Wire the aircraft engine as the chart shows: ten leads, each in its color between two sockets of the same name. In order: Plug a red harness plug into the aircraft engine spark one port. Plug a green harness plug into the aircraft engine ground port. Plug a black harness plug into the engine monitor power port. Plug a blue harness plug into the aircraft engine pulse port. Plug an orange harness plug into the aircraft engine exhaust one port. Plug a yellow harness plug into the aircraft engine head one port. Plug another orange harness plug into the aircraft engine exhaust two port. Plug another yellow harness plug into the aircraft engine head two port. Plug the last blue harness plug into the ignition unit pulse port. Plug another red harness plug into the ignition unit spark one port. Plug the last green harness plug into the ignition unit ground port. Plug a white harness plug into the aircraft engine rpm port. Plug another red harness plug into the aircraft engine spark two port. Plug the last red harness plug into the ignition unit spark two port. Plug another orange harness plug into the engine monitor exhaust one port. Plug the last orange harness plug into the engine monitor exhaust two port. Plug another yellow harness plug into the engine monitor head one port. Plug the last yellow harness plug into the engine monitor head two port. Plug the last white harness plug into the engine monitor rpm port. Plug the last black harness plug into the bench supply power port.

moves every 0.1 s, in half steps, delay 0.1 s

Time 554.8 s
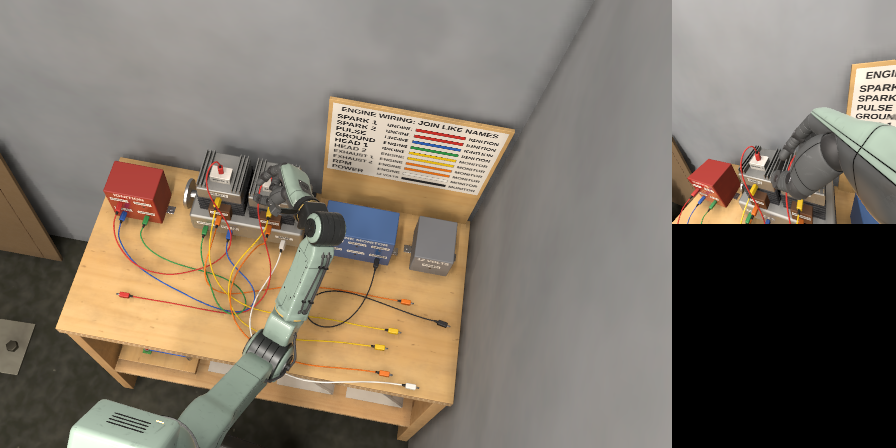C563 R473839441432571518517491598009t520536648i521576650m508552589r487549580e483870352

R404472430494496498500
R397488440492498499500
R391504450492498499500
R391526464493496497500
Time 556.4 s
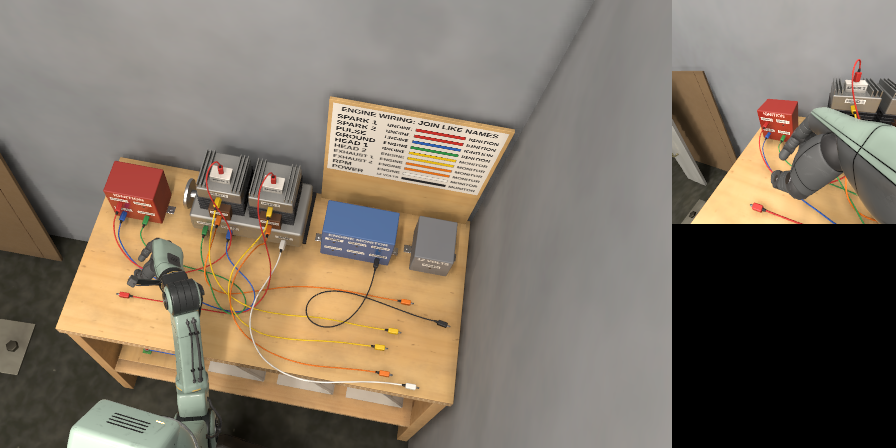C563 R400890410438578507514503599009t520536648i521576650m508552589r487549580e443902307

R450604474498502499500
R460598476498502499500
R470588483
R482570490500500500500
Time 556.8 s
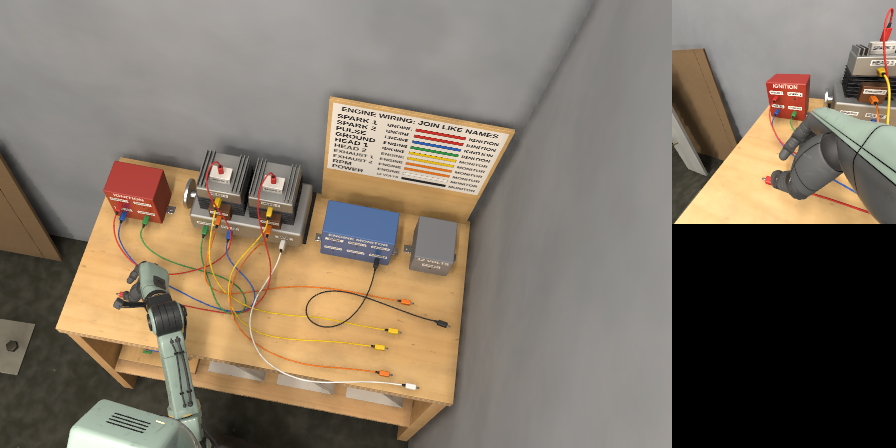C563 R390913405439579506515504599009t520536648i521576650m508552589r487549580e444904294

R493550495
R498526499
R500508500
hold
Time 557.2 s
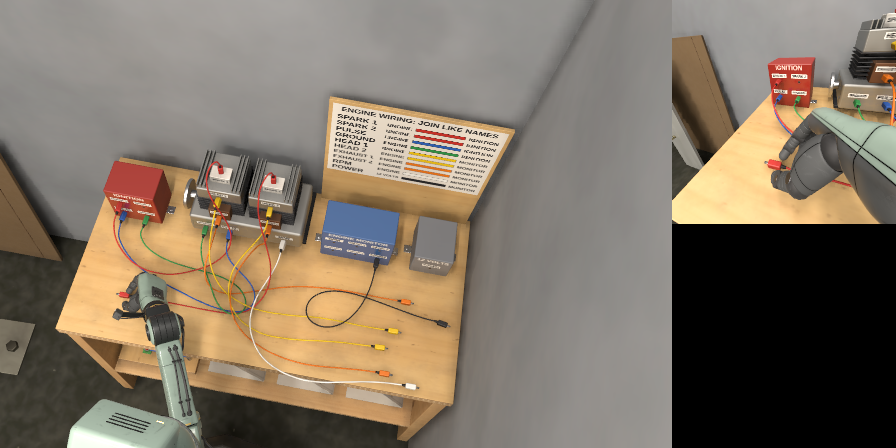C563 R388922404439579506514504599009t520536648i521576650m508552589r487549580e444905291

hold
hold
hold
R490508513
R481518524
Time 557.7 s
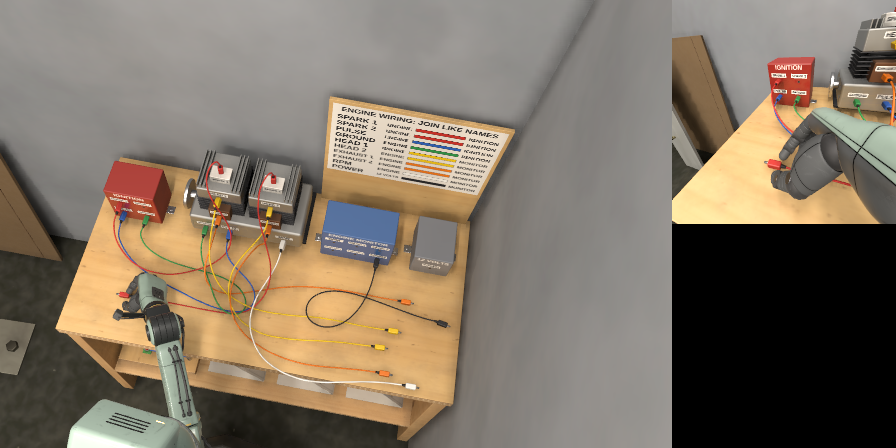C563 R388923405439579506515504599009t520536648i521576650m508552589r487549580e444905292

R479524524
R484528517
R492526508
R499520502
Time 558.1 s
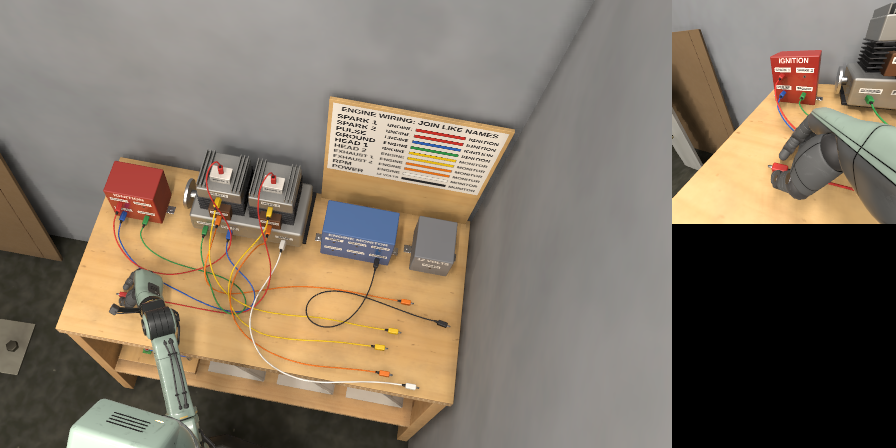C563 R384928409439579505514504599009t520536648i521576650m508552589r487549580e443904295

R500512500
hold
R501506498
Rt500502500i500498500
Rt501509498i501491498m500500498r500500498
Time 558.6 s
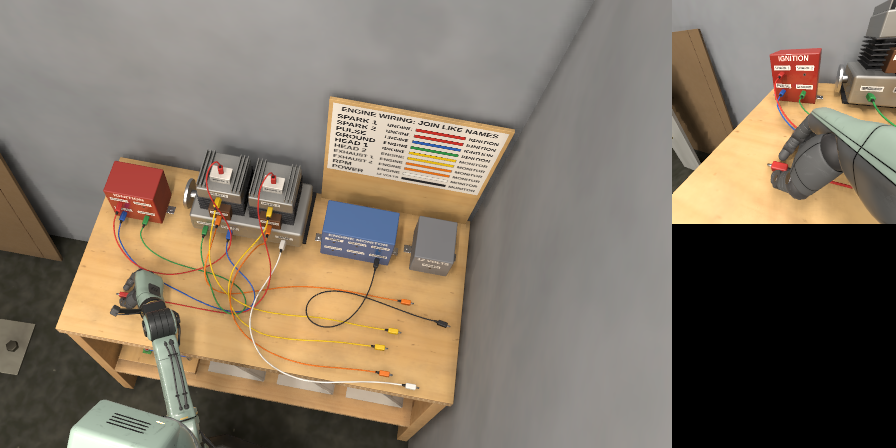C563 R384929409438579506515504599008t520537648i521575650m508552589r487549580e443904294

Rt502520494i503480493m500500496r500500496
Rt503530488i505470487
R500502500t502531487i505471486m500500496r500500497
Rm500500496r500500497
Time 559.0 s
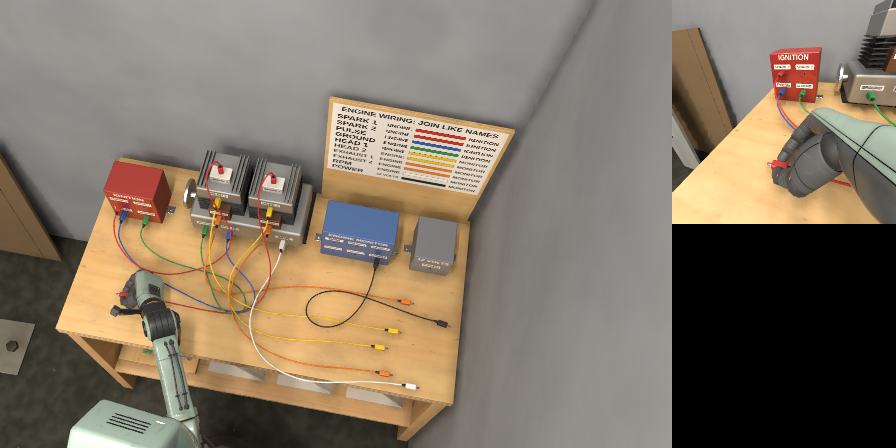C563 R384930409439579506515504599000t521542647i523569648m508552585r487549575e443904294

Rt503530487m500500496r500500497
Rm500500496r500501497
Rm500500496r500501497
hold
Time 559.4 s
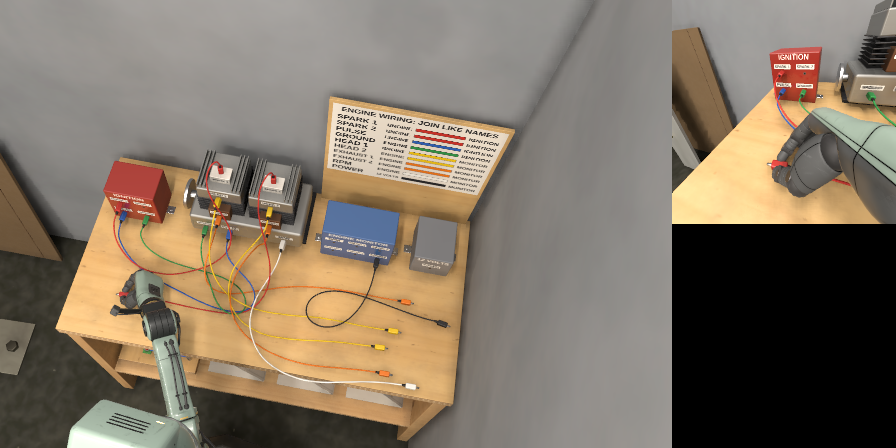C563 R384930409439579506515504599000t521543647i523569649m508552579r487550571e443904295

Ri504471486m500501497r500501497
R500498500
R500480500500504500500
R500458500499510502500t503527489i504474488m500501499r500501498
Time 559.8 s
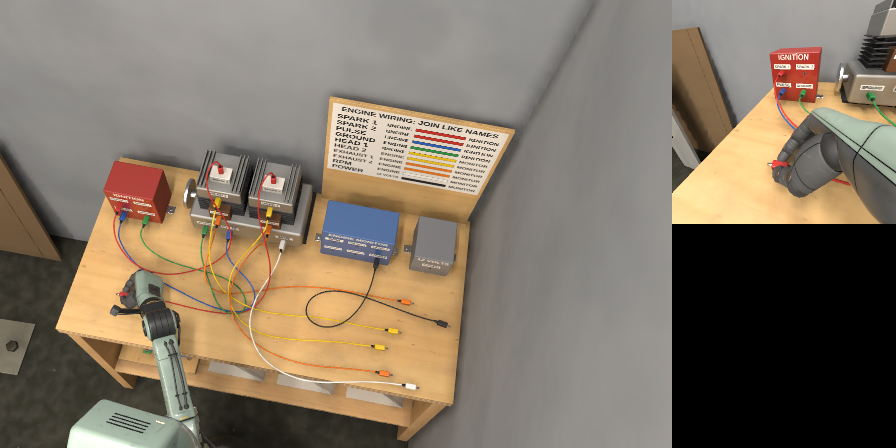C563 R384928409439579506516504599000t520543647i522569649m508553576r486551569e443904295

R500438500497524503500t503520493i503480492m500501498
R499426502497540503500t503518494i502482493m500501499
R500420509496552505500t504521492i502478491
R499420517495556507500t505525490i504475489m500500501
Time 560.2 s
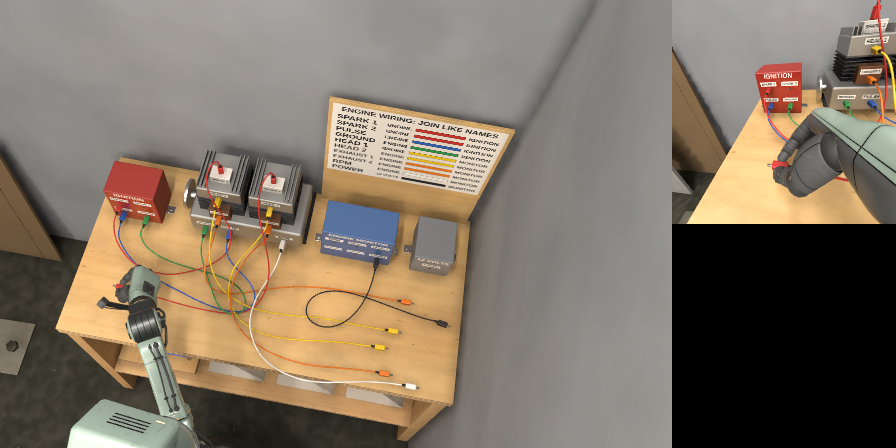C563 R385912410440577522543508590000t519543647i522570649m508555575r486552567e441904297

R500426524493558506500t505528488i505472487
R501432529493558506500t505529487i503470485
R499440532493558506500t507531487i502469485
R500448535493558506500
